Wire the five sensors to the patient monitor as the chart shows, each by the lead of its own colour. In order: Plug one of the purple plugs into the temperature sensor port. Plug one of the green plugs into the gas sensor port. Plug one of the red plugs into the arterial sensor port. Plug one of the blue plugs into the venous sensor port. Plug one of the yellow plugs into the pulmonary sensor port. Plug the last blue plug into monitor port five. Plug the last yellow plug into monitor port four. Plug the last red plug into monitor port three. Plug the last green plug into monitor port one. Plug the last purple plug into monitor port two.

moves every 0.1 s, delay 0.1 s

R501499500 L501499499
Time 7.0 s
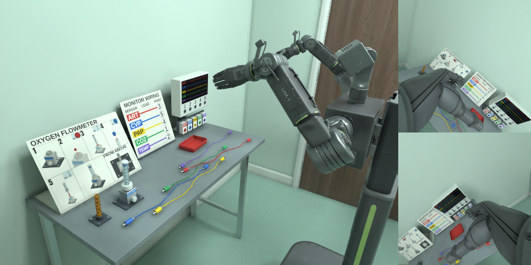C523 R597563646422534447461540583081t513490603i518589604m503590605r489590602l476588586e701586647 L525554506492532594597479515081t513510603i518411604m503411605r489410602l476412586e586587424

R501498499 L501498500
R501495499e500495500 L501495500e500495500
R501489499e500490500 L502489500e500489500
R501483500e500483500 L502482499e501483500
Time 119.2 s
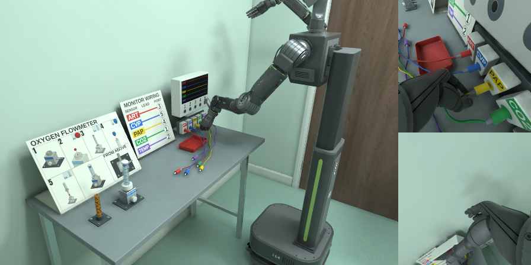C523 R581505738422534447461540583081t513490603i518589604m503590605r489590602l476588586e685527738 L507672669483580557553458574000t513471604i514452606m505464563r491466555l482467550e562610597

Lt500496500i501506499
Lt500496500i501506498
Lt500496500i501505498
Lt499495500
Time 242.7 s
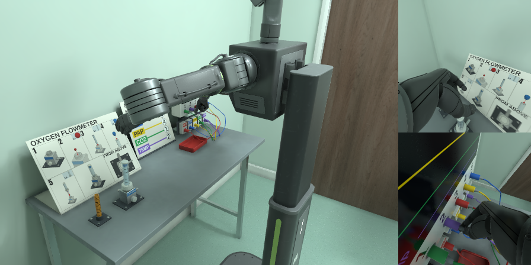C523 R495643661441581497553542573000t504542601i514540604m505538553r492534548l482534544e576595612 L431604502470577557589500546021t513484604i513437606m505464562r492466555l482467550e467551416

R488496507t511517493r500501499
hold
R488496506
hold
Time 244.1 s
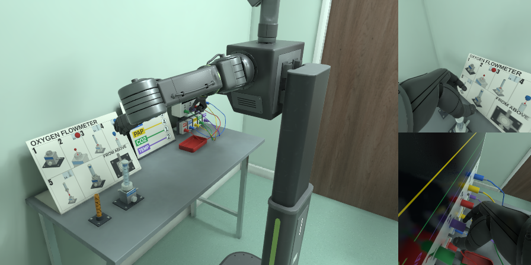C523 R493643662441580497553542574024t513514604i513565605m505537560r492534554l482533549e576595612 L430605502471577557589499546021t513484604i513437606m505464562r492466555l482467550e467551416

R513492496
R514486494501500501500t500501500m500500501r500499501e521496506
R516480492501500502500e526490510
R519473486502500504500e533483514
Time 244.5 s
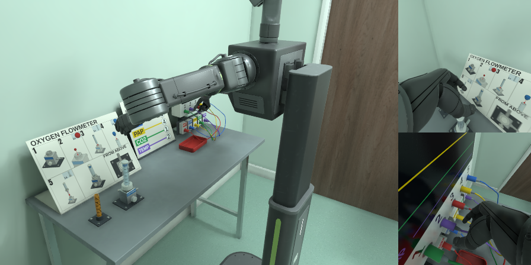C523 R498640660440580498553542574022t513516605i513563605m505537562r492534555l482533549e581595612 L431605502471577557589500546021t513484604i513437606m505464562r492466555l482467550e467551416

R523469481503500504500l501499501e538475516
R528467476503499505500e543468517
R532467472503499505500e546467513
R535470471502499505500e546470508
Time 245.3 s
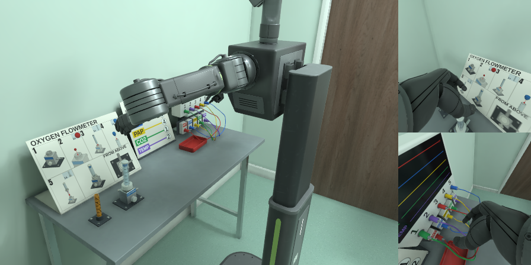C523 R515621646433574503549541577021t513516605i513563605m505537562r492533556l483533550e608579619 L431605502471577557589500546021t513484604i513437606m505464562r492466555l482467550e467551416

R506496496
hold
hold
hold
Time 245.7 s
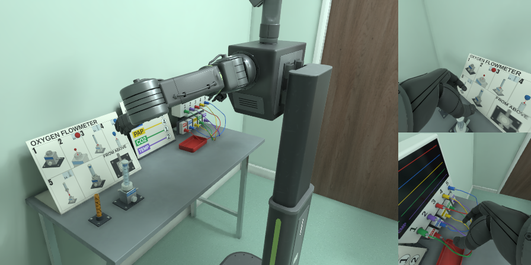C523 R518620644432573503548541577021t513516605i513563605m505537562r492533556l483533550e611576619 L431605502471577557589500546021t513484604i513437606m505464562r492466555l482467550e467551416

hold
hold
hold
R500499500500500501500
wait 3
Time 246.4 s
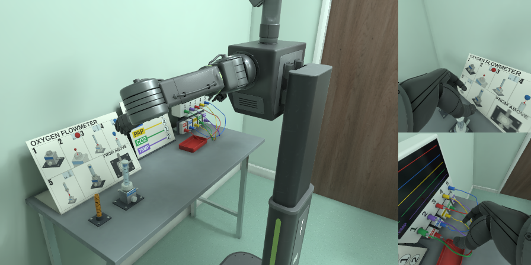C523 R518619644432573503548542577021t513516605i513563605m505537562r492533556l483533550e611576619 L431605502471577557589500546021t513484604i513437606m505464562r492466555l482467550e467551416

hold
hold
R501500499
hold
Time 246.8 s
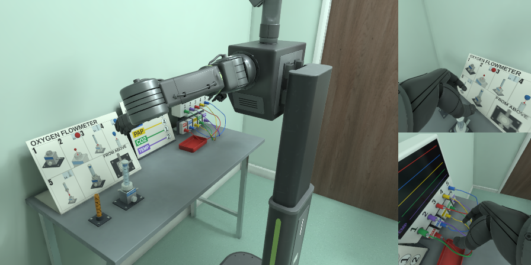C523 R518619644432573503548542577021t513516605i513563605m505537562r492533556l483533550e611576619 L431605502471577557589500546021t513484604i513437606m505464562r492466555l482467550e467551416

hold
hold
hold
hold
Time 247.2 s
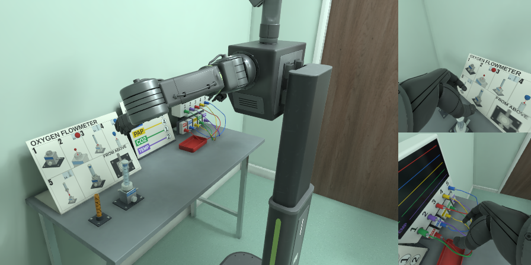C523 R518620644432573503548542577021t513516605i513563605m505537562r492533556l483533550e611576619 L431605502471577557589500546021t513484604i513437606m505464562r492466555l482467550e467551416

done
